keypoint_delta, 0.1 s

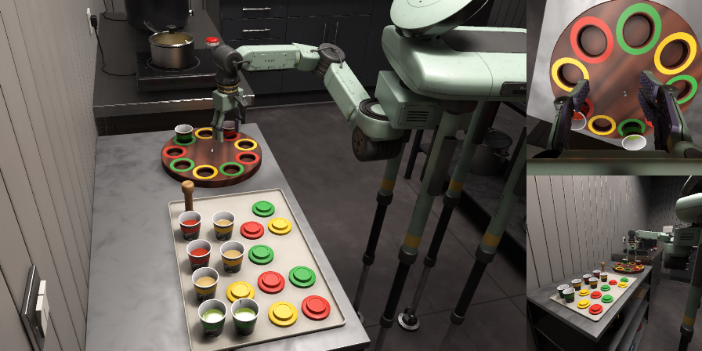R -81 734 1299, 0 100 1, -73 1 -69, 70. Base. Camera 1657, 3 57 82, 100 -5 0

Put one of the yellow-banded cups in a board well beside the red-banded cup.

R503499446498501500499499499 B500500500
